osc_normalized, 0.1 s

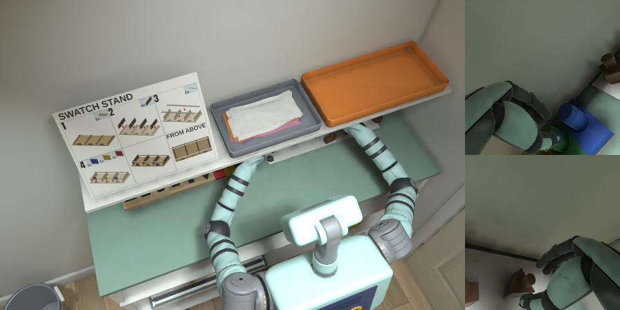R 632 -450 93, 12 -10 -99, 76 -63 15, 39, tips 13 13 105, 18 65 106, 3 65 105. L 651 8 93, 12 -1 -99, -99 9 -12, 18, tips 13 -24 104, 18 -54 105, 3 -55 105. Base. Camera -140 296 1449, 51 -15 -85, -34 -94 -4

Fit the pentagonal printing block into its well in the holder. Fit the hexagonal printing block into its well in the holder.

[0.000, 0.005, 0.002, 0.000, 0.000, 0.000, 0.02, 0.000, 0.000, 0.000, 0.000, 0.000, 0.000, 0.000, 0.000, 0.000, 0.000, 0.005, 0.000, 0.000, 0.000, 0.000, 0.55, 0.000, 0.000, 0.000, 0.000, 0.000, 0.000, 0.000, 0.000, 0.000, 0.000, -0.017, -0.001]
